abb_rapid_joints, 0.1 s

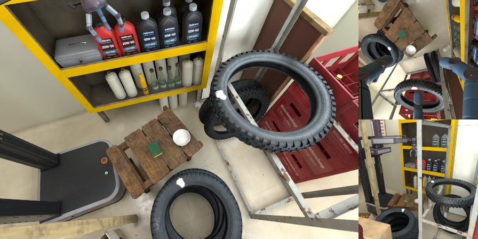R joints -31 93 57 -16 -90 -6, 594 244 1097, 14 -23 -96, 81 59 -2, 90, tips 0 -58 148, 44 25 147, -44 25 147. Torso joints 854. Camera 650 -465 1553, 14 44 -89, 94 -34 -2
MoveAbsJ [-30.6,93.2,57.2,-15.7,-89.6,-5.5], vmax, fine, tool0;
g_MoveTo 89.8;
Set_thumb [0.0,-57.9,147.5];
Set_index [43.6,25.2,146.7];
Set_middle [-43.6,25.2,146.7];
Set_torso [854.3];

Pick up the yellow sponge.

MoveAbsJ [-29.0,86.7,51.3,-23.0,-89.7,17.4], vmax, fine, tool0;
g_MoveTo 103.8;
Set_thumb [0.0,-60.7,146.8];
Set_index [52.7,30.5,146.6];
Set_middle [-52.7,30.5,146.6];
